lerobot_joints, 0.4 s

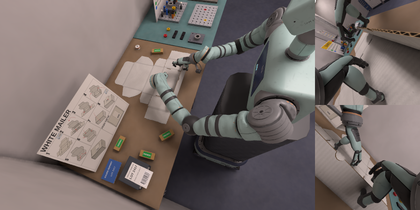R joints 21 25 -36 121 23 -97 77, 455 -119 59, 26 0 -97, 97 3 26, 28, tips 11 12 90, 13 68 92, 5 37 63. L joints 49 13 -35 69 81 -77 -35, 530 -18 14, 21 -2 -98, -2 100 -2, 81, tips 15 8 102, 19 -84 106, 4 -90 106. Torso joints 305. Base. Camera 253 510 896, 26 -37 -89, -92 -36 -12
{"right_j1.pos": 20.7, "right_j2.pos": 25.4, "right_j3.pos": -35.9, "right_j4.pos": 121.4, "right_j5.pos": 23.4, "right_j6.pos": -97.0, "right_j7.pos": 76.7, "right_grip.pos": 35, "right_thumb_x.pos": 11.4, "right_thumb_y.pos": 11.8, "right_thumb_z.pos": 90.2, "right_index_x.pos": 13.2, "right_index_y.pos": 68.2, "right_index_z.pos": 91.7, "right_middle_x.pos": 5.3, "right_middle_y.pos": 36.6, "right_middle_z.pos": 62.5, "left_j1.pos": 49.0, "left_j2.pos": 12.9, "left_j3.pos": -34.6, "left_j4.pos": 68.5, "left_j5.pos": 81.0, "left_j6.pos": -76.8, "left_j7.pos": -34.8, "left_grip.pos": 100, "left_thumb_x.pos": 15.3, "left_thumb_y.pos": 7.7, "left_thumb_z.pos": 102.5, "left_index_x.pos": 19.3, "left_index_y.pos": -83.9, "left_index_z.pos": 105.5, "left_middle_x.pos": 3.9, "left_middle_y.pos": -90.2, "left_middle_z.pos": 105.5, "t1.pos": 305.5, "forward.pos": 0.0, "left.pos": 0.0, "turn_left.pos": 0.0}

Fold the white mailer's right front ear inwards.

{"right_j1.pos": 16.2, "right_j2.pos": 39.2, "right_j3.pos": -36.7, "right_j4.pos": 128.4, "right_j5.pos": 28.6, "right_j6.pos": -82.0, "right_j7.pos": 68.2, "right_grip.pos": 36, "right_thumb_x.pos": 12.4, "right_thumb_y.pos": 11.3, "right_thumb_z.pos": 90.2, "right_index_x.pos": 13.2, "right_index_y.pos": 68.2, "right_index_z.pos": 91.6, "right_middle_x.pos": 5.1, "right_middle_y.pos": 36.6, "right_middle_z.pos": 63.2, "left_j1.pos": 49.0, "left_j2.pos": 12.5, "left_j3.pos": -35.1, "left_j4.pos": 67.3, "left_j5.pos": 80.3, "left_j6.pos": -76.6, "left_j7.pos": -35.4, "left_grip.pos": 84, "left_thumb_x.pos": 16.8, "left_thumb_y.pos": 6.4, "left_thumb_z.pos": 102.6, "left_index_x.pos": 20.4, "left_index_y.pos": -73.9, "left_index_z.pos": 107.6, "left_middle_x.pos": 3.9, "left_middle_y.pos": -90.2, "left_middle_z.pos": 105.6, "t1.pos": 304.4, "forward.pos": 0.0, "left.pos": 0.0, "turn_left.pos": 0.0}
